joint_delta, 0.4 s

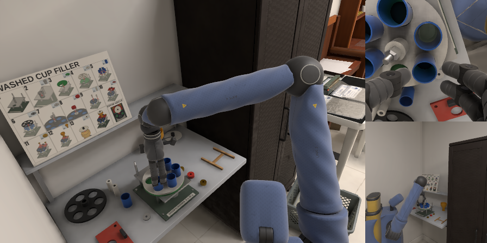R joints 152 6 -99 104 -60 58 20, 461 214 165, -2 7 -100, -100 -4 1, 42, tips 0 -33 177, 15 31 178, -15 32 179. Torso joints 229. Base. Camera -241 216 838, 83 -15 -54, -24 -97 -10

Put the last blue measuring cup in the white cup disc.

R523523524516483528506502t500499500i500500500m500501499 B500500500
